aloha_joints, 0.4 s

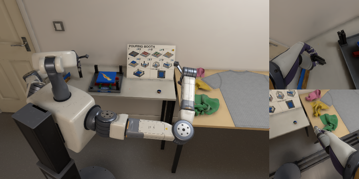R joints 76 70 -54 90 90 -90 50, 541 -391 1054, -24 48 -84, 85 -31 -42, 29, tips 55 104 74, 26 141 100, 4 153 102, -18 145 98, -40 123 85. L joints 50 60 -43 94 36 -85 65, 605 469 919, 2 2 -100, -72 -69 -3, 19, tips 15 -31 124, 24 -64 126, 6 -65 125, -10 -42 56, -22 -42 51. Torso joints 661. Base. Camera -362 -614 1846, 67 37 -65, 48 -88 -1
[0.867, 1.046, -0.752, 1.633, 0.624, -1.484, 1.138, 0.19, 0.015, -0.031, 0.124, 0.024, -0.064, 0.126, 0.006, -0.065, 0.125, -0.010, -0.042, 0.056, -0.022, -0.042, 0.051, 1.319, 1.214, -0.950, 1.574, 1.569, -1.577, 0.879, 0.30, 0.055, 0.104, 0.074, 0.026, 0.141, 0.100, 0.004, 0.153, 0.102, -0.018, 0.145, 0.098, -0.040, 0.123, 0.085, 0.661, 0.000, 0.000, 0.000]

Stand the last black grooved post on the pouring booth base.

[0.838, 1.050, -0.785, 1.943, 0.630, -1.593, 1.228, 0.04, 0.017, -0.048, 0.118, 0.022, -0.055, 0.123, 0.005, -0.057, 0.123, -0.011, -0.043, 0.056, -0.022, -0.042, 0.051, 1.321, 1.213, -0.950, 1.572, 1.569, -1.579, 0.879, 0.30, 0.055, 0.104, 0.074, 0.026, 0.143, 0.097, 0.004, 0.153, 0.103, -0.018, 0.145, 0.098, -0.040, 0.123, 0.085, 0.660, 0.000, 0.000, 0.000]
